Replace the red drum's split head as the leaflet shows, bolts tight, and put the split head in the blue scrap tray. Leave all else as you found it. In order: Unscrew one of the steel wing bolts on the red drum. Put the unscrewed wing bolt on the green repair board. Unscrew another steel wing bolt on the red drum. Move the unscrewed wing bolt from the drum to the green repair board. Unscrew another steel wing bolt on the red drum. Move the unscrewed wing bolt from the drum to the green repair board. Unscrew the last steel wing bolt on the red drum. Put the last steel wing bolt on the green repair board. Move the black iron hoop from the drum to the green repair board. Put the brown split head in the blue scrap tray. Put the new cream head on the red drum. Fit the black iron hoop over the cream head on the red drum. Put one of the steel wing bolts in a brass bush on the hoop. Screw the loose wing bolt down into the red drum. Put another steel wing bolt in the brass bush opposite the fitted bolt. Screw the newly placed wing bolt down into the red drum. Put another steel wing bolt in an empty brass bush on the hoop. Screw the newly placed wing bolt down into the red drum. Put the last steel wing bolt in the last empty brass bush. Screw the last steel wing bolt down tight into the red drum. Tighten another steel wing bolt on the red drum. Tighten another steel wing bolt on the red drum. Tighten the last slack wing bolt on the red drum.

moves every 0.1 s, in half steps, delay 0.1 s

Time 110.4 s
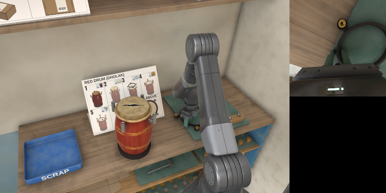C538 R561737494500600500559500581025e553598449

R497454495
R488450489499508504500
R474452478496518509507
R452432466490530518500
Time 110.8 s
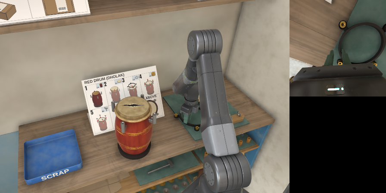C538 R558728491497600499564503577025e553591443

R434408454487538526511
R425396446483540531500
R421394445481540533512
R421394447480536537500
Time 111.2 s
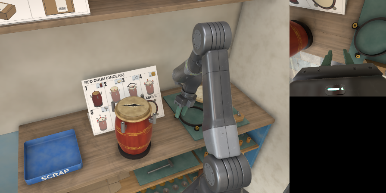C538 R543707481474596491580526554042e555578427

R421392445480534539504
R421390445478530540500
R421390447477526542504
R426396450479520543500
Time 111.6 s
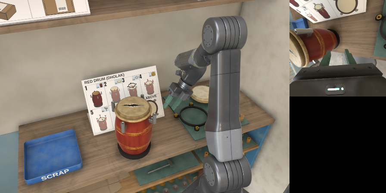C538 R526684470446583487578556529050e559568411

R432406454482516539500
R442430464485512532500
R453456472489508524500
R471488484493504515500
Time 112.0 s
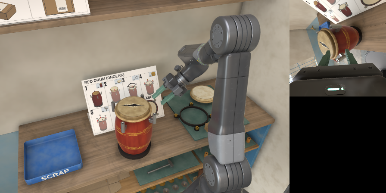C538 R513669462427566484565575515050e561565402

R485508493497500505503
R495510497
hold
hold
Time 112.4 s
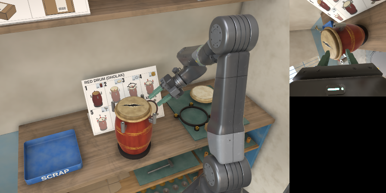C538 R511670461425564483563577514053e560565404

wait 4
R496500499
hold
hold
R500498498
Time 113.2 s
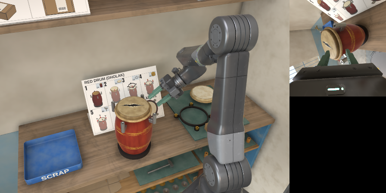C538 R511670461425564483563577514053e560566404

hold
R498500498
R489510494
R477520491
R471526490
R473526491
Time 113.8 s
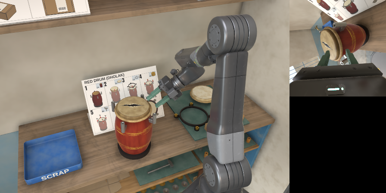C538 R508673460425564483563577514053e558566406

R481520492
R489516496
R495510497
R498506498
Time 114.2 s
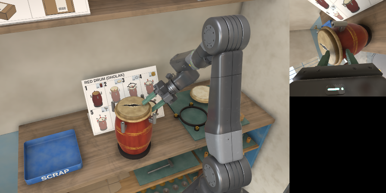C538 R504678459425564483563577514053e556568408

hold
R502502498
hold
R502502498500500500495
R502500498
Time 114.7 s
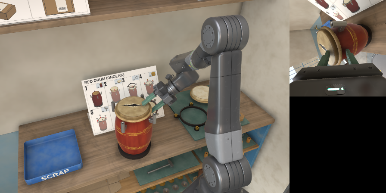C538 R504678459425564484562577514053e556568409

R500500498500500498493
R498498498
R498502498500500498494
R498500498
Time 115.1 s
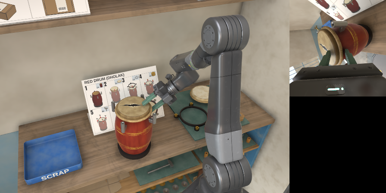C538 R503677459425564484562577514042e556567408

R500504498500500498496
R498502498
R496504497500500498493
hold
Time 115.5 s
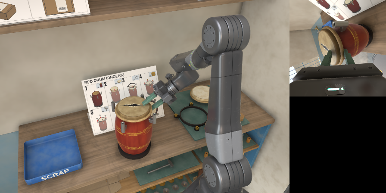C538 R503677459425564484562577514039e557567408

hold
R496504497500500498492
hold
hold
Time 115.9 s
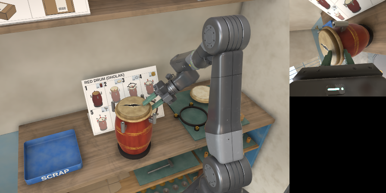C538 R504677459424563484561578513037e557567408

R496504497
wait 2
R498494498
R498486498
R500482498
R500482498501500496492
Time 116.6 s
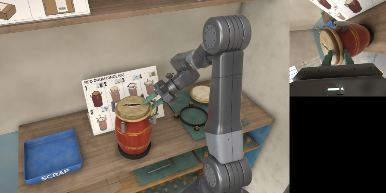C538 R503674459424563484561578514035e557567406

R500482498500500500500
R500482498499500506500
R500482498494500517492
R500482498492500529500
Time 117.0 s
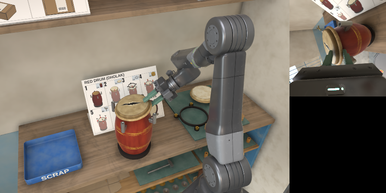C538 R503670459422560483558580513031e559566406

R500484498492500539493
R502484498491500543500
R504484501491500543493
R504486501494500542500
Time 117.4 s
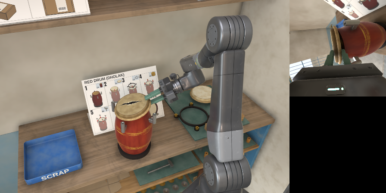C538 R504667459408534480533594507023e562571417

R504488499492500537493
R506488499493500533500
R504490499495500525493
R503492496497500516500
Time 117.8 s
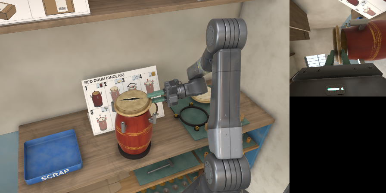C538 R505664459402507479507600502022e564577428

R498488489501496504500
R489482475505488495500
R470472437513468478500
R453464401522448464500
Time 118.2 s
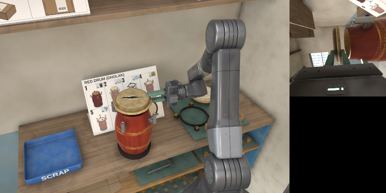C538 R503662456404507472506600504022e561574422

R447468387531436459500
R451478390532430462500
R457496400531428466500
R461514409533426470500
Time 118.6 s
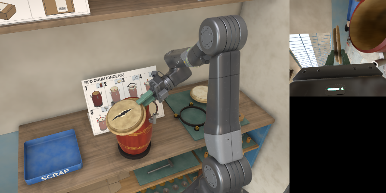C538 R493656432434542438526590534022e551566402

R464528417532426474500
R464536423531424478500
R467542430529422479500
R468546436528422481500
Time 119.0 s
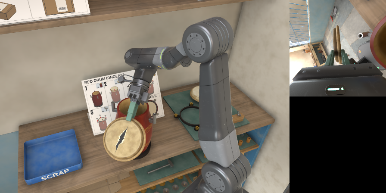C538 R485663415486568428512574567022e536568396

R467550440526422485500
R468552445523420486500
R466550454521418486500
R462548464519418487500
